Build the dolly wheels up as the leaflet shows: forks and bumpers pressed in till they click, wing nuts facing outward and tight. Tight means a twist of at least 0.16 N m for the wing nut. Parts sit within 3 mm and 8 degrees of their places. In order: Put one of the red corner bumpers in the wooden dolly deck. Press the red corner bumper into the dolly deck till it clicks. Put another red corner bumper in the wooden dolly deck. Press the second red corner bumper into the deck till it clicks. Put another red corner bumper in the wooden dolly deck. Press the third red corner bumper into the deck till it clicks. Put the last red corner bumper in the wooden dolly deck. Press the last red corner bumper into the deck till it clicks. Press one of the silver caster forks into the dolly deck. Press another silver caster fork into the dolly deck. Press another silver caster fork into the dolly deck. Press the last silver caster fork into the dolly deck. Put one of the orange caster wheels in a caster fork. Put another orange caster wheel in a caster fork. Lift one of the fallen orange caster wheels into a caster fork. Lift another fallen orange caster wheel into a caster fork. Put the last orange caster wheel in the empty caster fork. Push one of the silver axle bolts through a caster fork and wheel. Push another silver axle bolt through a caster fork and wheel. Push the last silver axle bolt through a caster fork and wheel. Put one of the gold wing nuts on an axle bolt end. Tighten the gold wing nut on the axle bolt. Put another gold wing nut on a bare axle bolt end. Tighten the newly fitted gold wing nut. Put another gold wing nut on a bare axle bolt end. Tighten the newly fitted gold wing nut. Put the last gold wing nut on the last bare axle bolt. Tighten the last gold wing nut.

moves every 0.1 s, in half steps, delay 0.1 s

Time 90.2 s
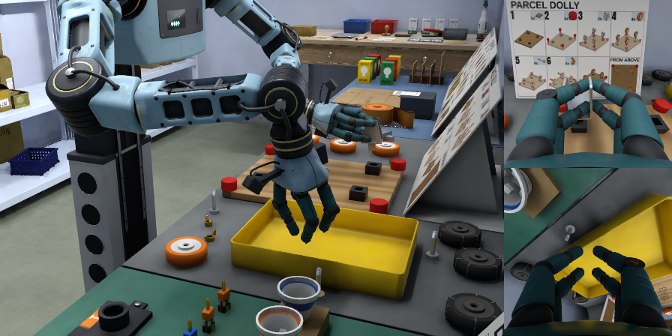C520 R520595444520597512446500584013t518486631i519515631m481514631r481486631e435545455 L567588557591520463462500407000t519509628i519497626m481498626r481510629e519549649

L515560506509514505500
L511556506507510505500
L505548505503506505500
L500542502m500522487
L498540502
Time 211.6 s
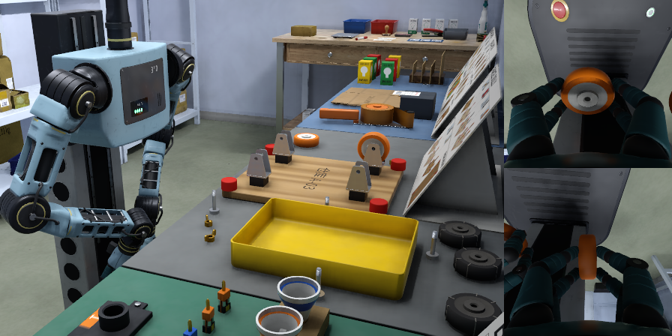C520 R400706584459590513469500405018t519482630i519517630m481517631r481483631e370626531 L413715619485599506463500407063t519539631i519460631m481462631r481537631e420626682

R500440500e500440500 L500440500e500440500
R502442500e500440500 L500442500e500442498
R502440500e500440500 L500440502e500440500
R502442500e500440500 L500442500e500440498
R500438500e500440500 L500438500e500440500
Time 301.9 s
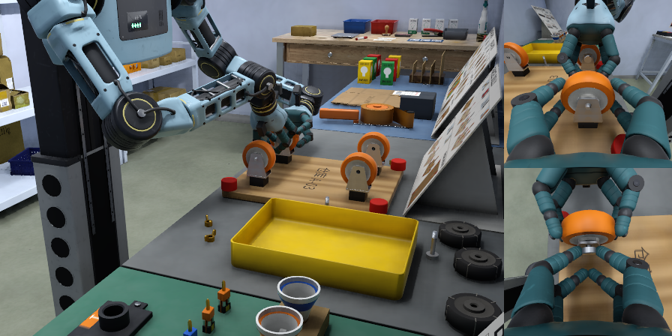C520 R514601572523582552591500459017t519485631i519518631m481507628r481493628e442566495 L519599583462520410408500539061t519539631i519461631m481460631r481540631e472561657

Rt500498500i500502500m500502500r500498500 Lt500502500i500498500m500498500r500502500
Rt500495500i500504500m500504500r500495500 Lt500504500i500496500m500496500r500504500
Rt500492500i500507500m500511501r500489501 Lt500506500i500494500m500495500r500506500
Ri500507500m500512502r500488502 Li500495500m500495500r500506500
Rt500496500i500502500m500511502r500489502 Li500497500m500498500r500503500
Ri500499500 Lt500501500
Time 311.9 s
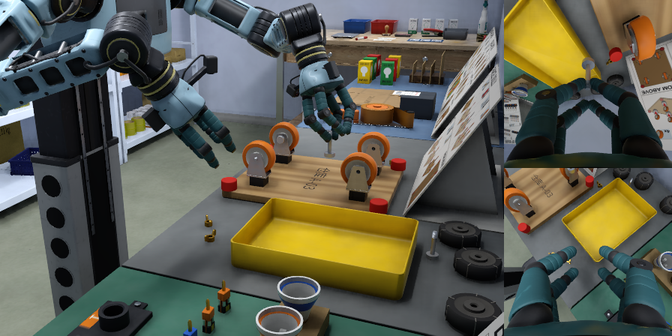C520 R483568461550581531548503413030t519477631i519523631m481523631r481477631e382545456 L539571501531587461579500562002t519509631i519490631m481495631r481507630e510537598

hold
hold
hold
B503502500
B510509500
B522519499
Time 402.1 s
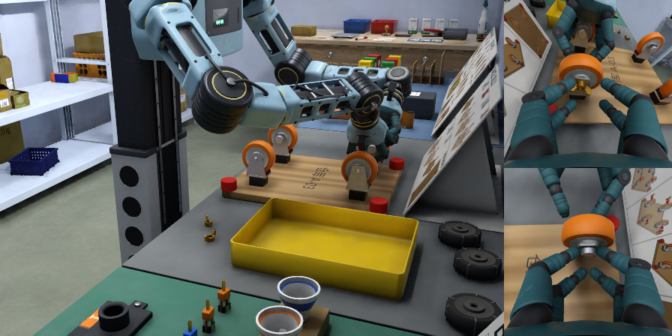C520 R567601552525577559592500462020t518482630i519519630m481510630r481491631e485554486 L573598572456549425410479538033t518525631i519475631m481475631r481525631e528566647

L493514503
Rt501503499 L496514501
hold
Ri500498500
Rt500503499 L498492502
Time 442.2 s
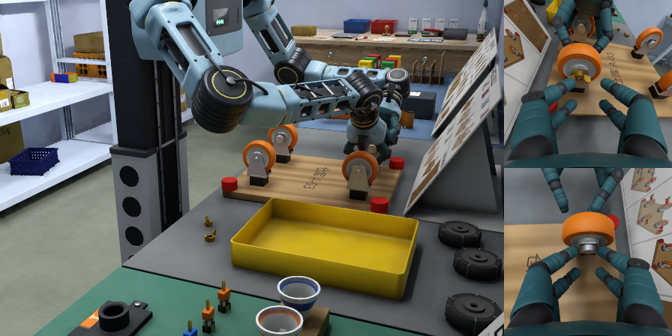C520 R567601552525577559592500462024t519480631i519520631m481519631r481481631e485553485 L574601576456549424410479538033t518525631i519476631m481475631r481525631e528566649

R498498502 L491508478i500498501
L493494481
L496482489i500499500
L494474497
L491470503
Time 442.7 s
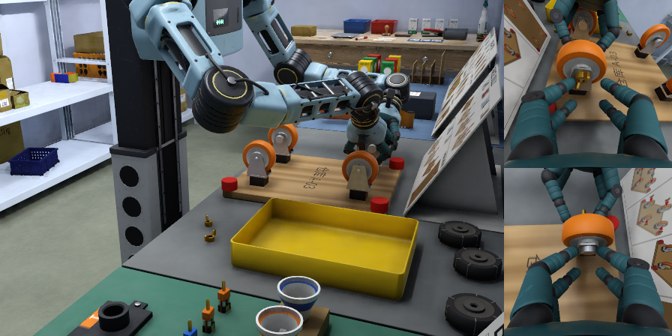C520 R567601553525577559592500462024t519480631i519520631m481520631r481480631e485553485 L573602573457549425410479538034t518525631i519475631m481475631r481525631e528567647

R498498500 L487470504
L483472506
L474480508
L470486512e482502526
L470494512
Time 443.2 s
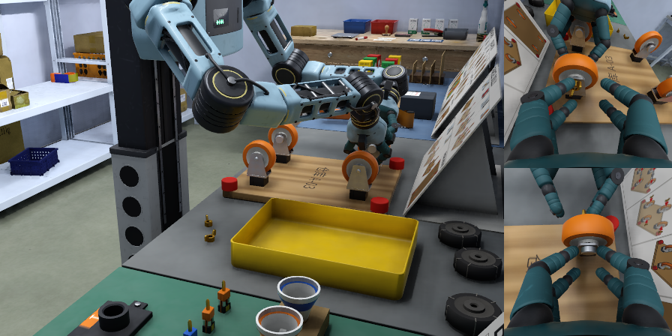C520 R567601553525577559592500462024t519480631i519520631m481520631r481480631e485553485 L571597574457549425410479538034t518525631i519474631m481475631r481525631e526567650

L474500510
L481502507
hold
L494500501
Li500501500
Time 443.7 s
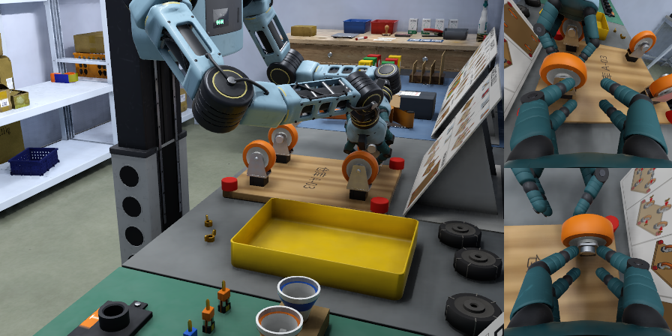C520 R567601553525577559592500462024t519480631i519520631m481520631r481480631e485553485 L567597576457549425410479538034t518525631i519474631m481475631r481525631e523567654

hold
hold
hold
hold
hold
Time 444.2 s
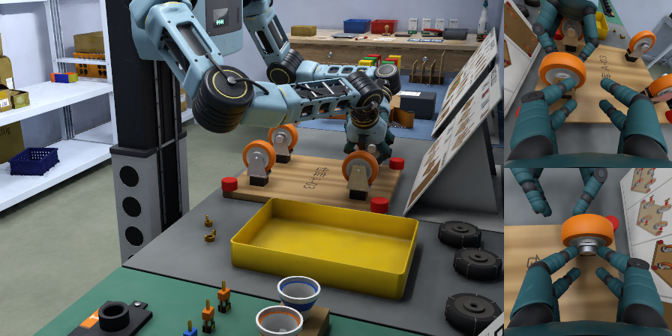C520 R567601553525577559592500462024t519480631i519520631m481520631r481480631e485553485 L567597576457549425410479538034t518525631i519475631m481475631r481525631e523568654

hold
hold
hold
hold
hold
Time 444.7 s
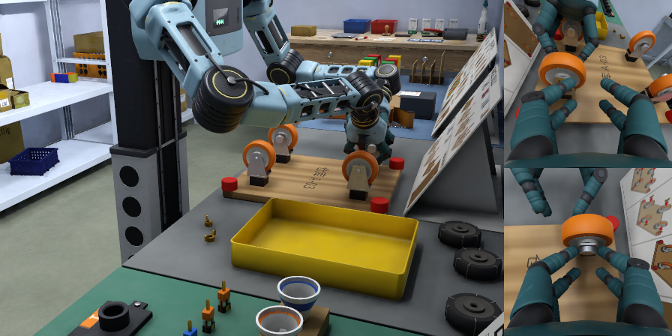C520 R567601553525577559592500462024t519480631i519520631m481520631r481480631e485553485 L567597576457549425410479538034t518525631i519475631m481475631r481525631e523568654

hold
hold
hold
hold
hold
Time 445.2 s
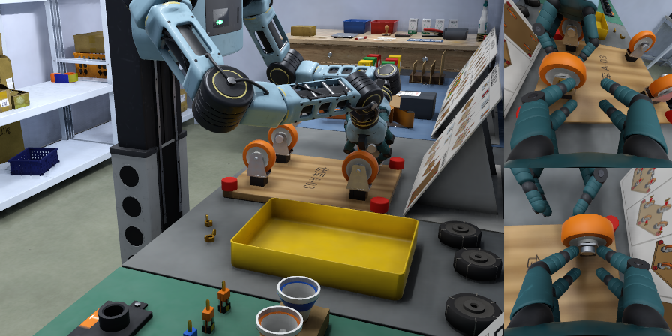C520 R567601553525577559592500462024t519480631i519520631m481520631r481480631e485553485 L567597576457549425410479538034t518525631i519475631m481475631r481525631e523568654

hold
Rt500506500i500495500m500496500r500505500
hold
Rt500503500i500494500m500496500
Rt500499499i500500499m500496500r500505500
Rt500499499m500496500r500505500
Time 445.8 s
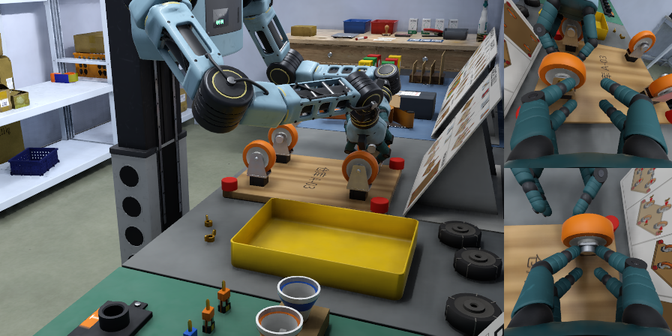C520 R567601552525577559592500462019t519483632i519518632m481516631r481484631e485553485 L566597576457549425410479538034t518525631i519475631m481475631r481525631e523568654

Rm500496500
Rm500496500r500505500
Rm500496500r500505500
Rm500496500
Ri500501500m500496500r500505500
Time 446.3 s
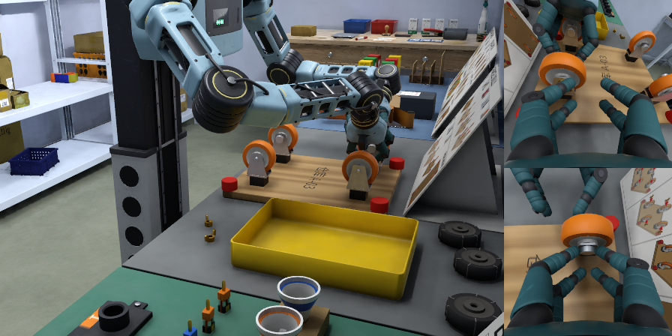C520 R567601553525577559592500462020t519481631i519518631m481511631r481491631e485553485 L566597576457549425410479538033t518525631i519475631m481475631r481525631e523568654

Rm500496500
Rm500496500
Rt500502500i500498500m500498499r500503499
Rt500506498i500492498m500492496r500508496
Ri500491498r500509496
hold
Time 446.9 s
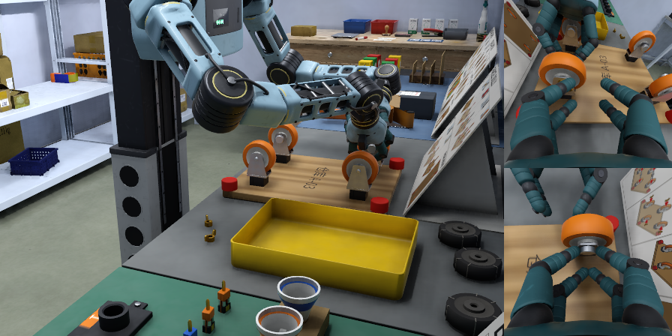C520 R567601553525577559592500462019t519482631i519518631m481507631r481494631e485553485 L566597576457549425410479538033t518525631i519475631m481475631r481525631e523568654

Rt500505499i500492498m500492497r500509496
Rt500506498i500491497m500490496r500511495
Rt500507498i500490496m500489495r500512494
Rt500508497i500488495m500487494r500513493
Rt500509497i500487495m500486493r500514493
Ri500486495m500485493r500515492
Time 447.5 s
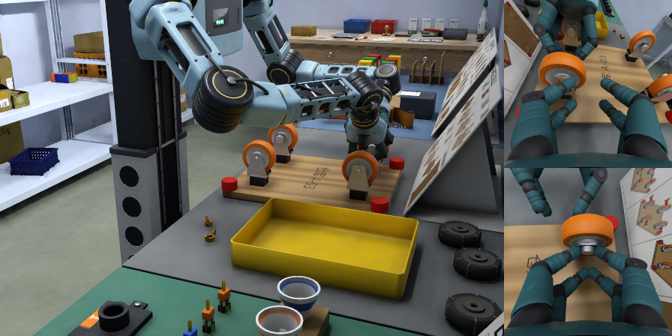C520 R567601553525577559592500462015t519484630i519515630m481507631r481496631e485553485 L566597576457549425410479538033t518525631i519475631m481475631r481525631e523568654

Rt500510496i500485494m500484492r500516491
Rt500511496i500484493m500483491r500518490
Ri500483492m500482490
Rt500512496i500481492m500481490r500520489
Rt500513495i500480491m500480489r500521488 L498500500
L496506501
L494512501
L493516503
L494520501
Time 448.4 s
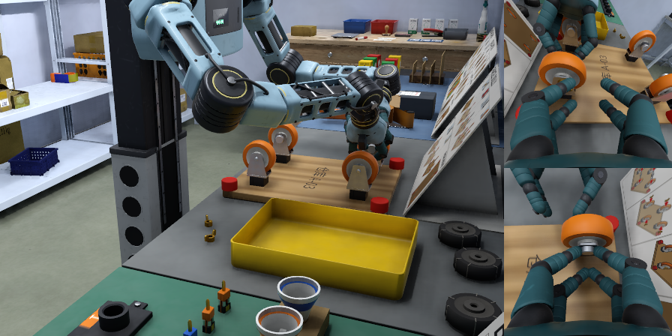C520 R567601553525577559592499462014t519485630i519515630m481506630r481496630e485553485 L566598576457549424410480538033t518525631i519475631m481475631r481525631e522568654

L496522501
L496520499i500499501
L498516500
L498510500
hold
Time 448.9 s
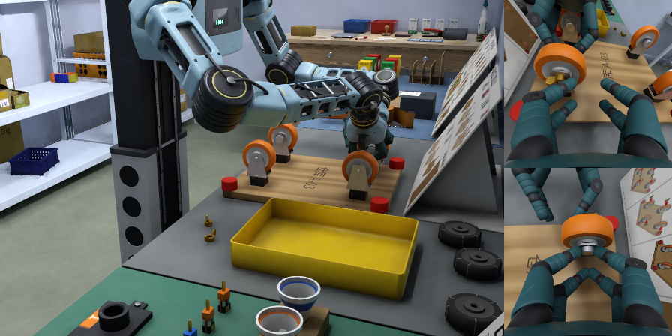C520 R567601553525577559592499462014t519485630i519515630m481506630r481496630e485553485 L566601576457549424410480539031t518525631i519478630m481475631r481525631e522568653

Li500495501
hold
Li500494501
Li500493501
Li500492502
hold
Li500491502
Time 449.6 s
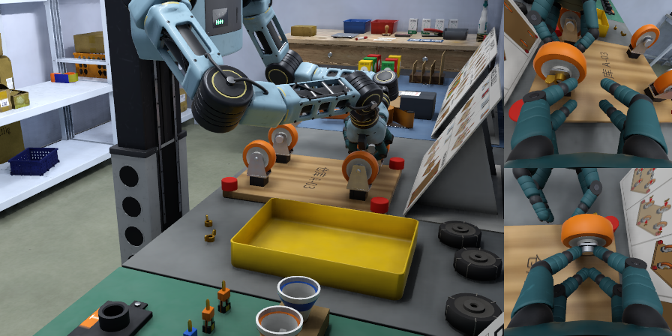C520 R567601553525577559592499462014t519485630i519515630m481506630r481496630e485553485 L566601576457549424410480539031t518525631i519478630m481475631r481525631e522568653

Li500491502
Li500490502
hold
Li500489502
Rt500515493i500476488m500475485r500525484
Rt500519491i500471484m500471481r500529480 Li500489502
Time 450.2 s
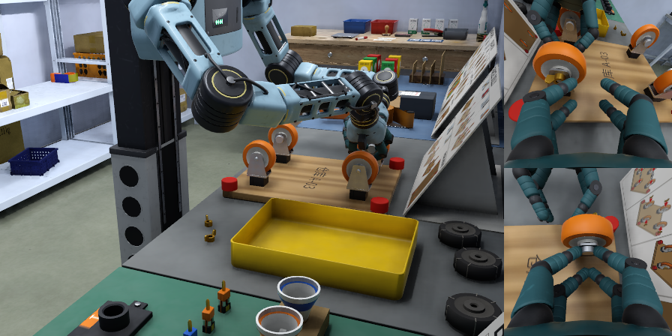C520 R567601553525577559592499462014t519485630i519515630m481506630r481496630e485553485 L566601576457549424410480539031t518525631i519477631m481475631r481525631e522568653

Rt500520490i500469482m500469479r500531478 Li500488502
Rt500523489i500466479m500466475r500534474
Rt500525486i500462474m500463470r500537469 Li500487502
Rt500527484i500459470m500461466r500539465
Li500487502
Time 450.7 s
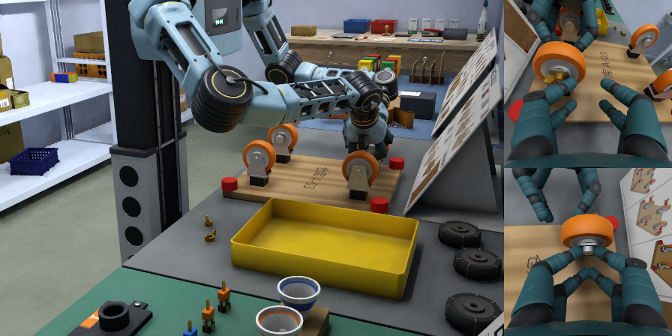C520 R567601553525577559592499462013t518486630i519515630m481506630r481496630e485553485 L566601576457549424410480539032t518525631i519477631m481475631r481525631e522568653

Rt500517492i500473485m500473483r500527482 L498502500i500486502
Rt500503499i500495498m500495498r500505498 L498494500
Rt500498500i500502500m500502500r500498500 L498486500
Rt500496500i500504500m500504500r500496500 L498482498i500487501
Rt500494500i500506500m500508499r500492499 L503480496
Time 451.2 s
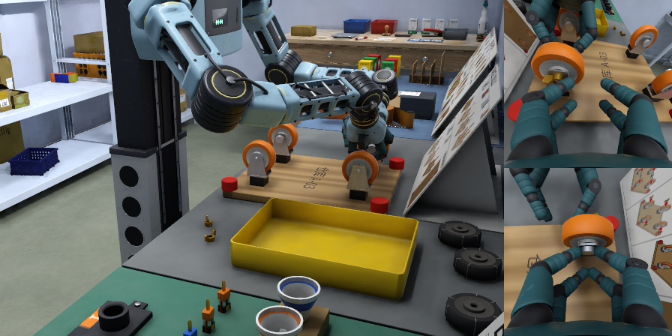C520 R567601553525577559592499462016t518484630i519517630m481508631r481494631e485553485 L565600576457549425410480539036t518525631i519473632m481475631r481525631e522568654

Rt500493501i500506501m500511500r500487500 L507478495
Rt500494501i500505500 L513478492i500492500
Rt500500501i500501501 L520482491i500494500
Ri500498500r500496500 L524488487i500494500
L524498489i500502500
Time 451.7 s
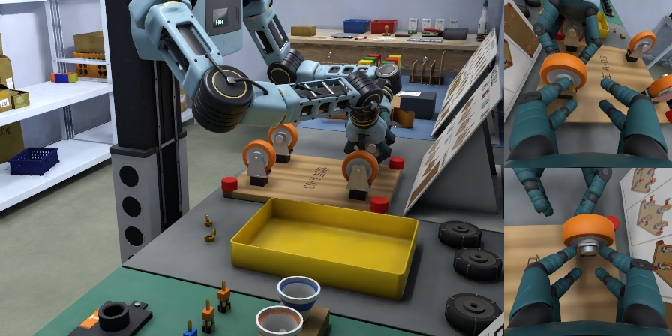C520 R567601553525577559592500462028t518478631i519522631m481519631r481482631e485553485 L568596575456549425410479538042t518525631i519467632m481475631r481525631e523567653

Rt500502500i500498500m500501500 L524504489i500507499
L520512491i500509499
L515516492
L509520495
L504518499
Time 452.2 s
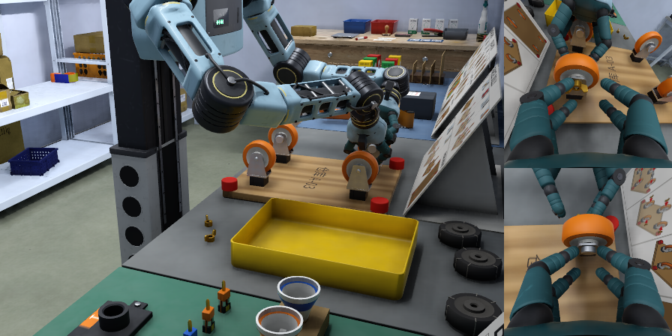C520 R567601553525577559592499462024t518480631i519520631m481520631r481481631e485553485 L572598573456549425410479539035t518525631i519474631m481475631r481525631e527566650

L500512500
L498502500
L496492501
L494482501
L487476504i500501500
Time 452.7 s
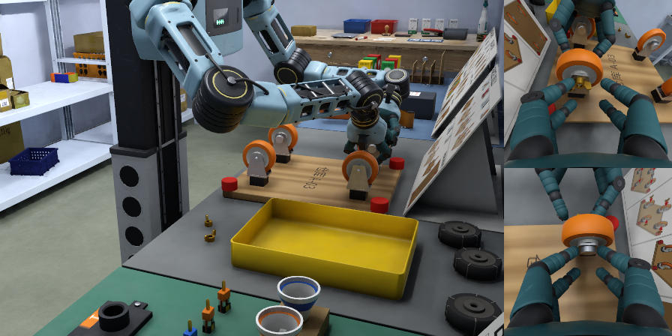C520 R567601553525577559592500462023t518480631i519520631m481520631r481481631e485553485 L572599573457549425410479538034t518525631i519474631m481475631r481525631e528566649

L481478507
L474484508
L474490510
L476498509
L483502508
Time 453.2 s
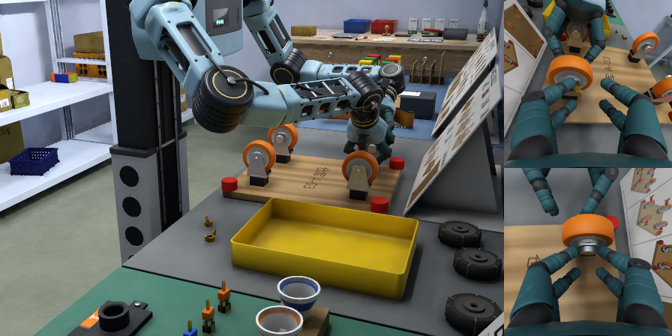C520 R567601553525577559592500462023t518480631i519520631m481520631r481481631e485553485 L569596575457549425410479538034t518525631i519475631m481475631r481525631e525567652

L487502504
hold
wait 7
Rm500499500r500501500
Rt500504500i500496500m500495500r500504500
hold
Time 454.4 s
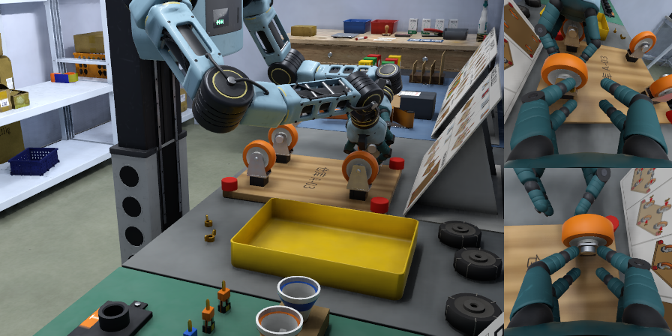C520 R567601553525577559592500462023t518480631i519520631m481520631r481481631e485553485 L567597575457549425410479538033t518525631i519475631m481475631r481525631e523567653

Rt500504500i500496500r500504500
Rt500499500i500501500m500495500r500504500
Rt500498500r500504500
Rm500496500r500504500
Rm500495500r500504500
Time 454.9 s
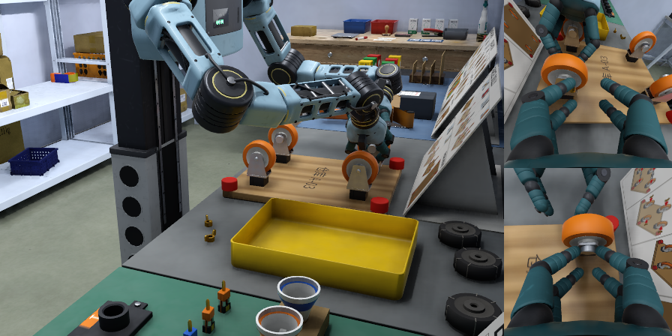C520 R567601552525577559592500462020t518482631i519519631m481513631r481486631e485553485 L567597575457549425410479538033t518525631i519475631m481475631r481525631e523567653

Rr500504500
Rm500495500r500504500
Rm500495500r500504500
Rr500504500
Rm500497500r500504500
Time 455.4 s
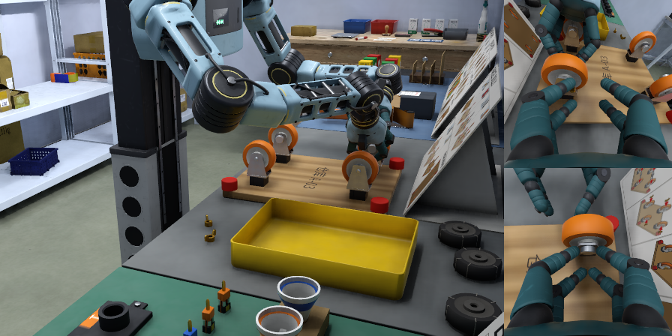C520 R567601553525577559592500462022t518481631i519519631m481507631r481491631e485553485 L567597575457549425410479538033t518525631i519475631m481475631r481525631e523567653

Rt500512496i500482494m500484492r500516492
Rt500516494i500476490m500478487r500522487
Rt500511496i500484494m500484491r500515491
Rt500510497i500484494m500483491r500516492
Rt500511496i500483493m500482490r500517491
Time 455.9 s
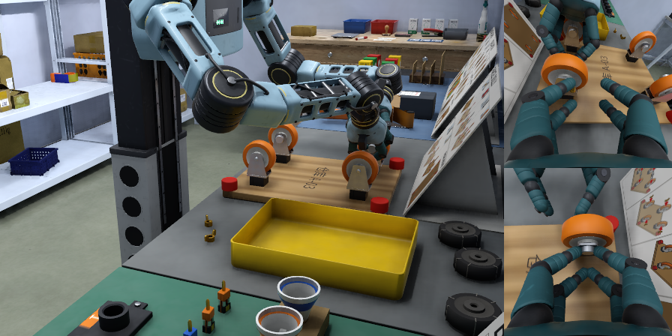C520 R567601553525577559592500462015t518484630i519515630m481505631r481494630e485553485 L567597575457549425410479538033t518525631i519475631m481475631r481525631e523567653

Rt500512496i500482492m500481489r500519490
Rt500513495i500480491m500480488r500520489
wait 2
L494504501
L490510502
L487516504
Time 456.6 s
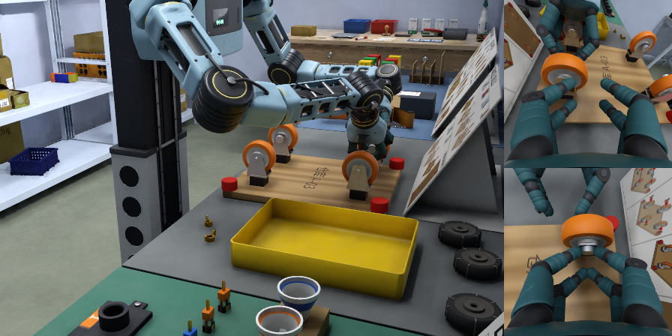C520 R567601553525577559592500462014t518485630i519515630m481505630r481494630e485553485 L567597575457549425410479538033t518525631i519475631m481475631r481525631e523567653

L489518504
L491520503
L496524501
Rt500516493i500476488m500475484r500525484 L496522501
Rt500519491i500472485m500471480r500529481 L498516500
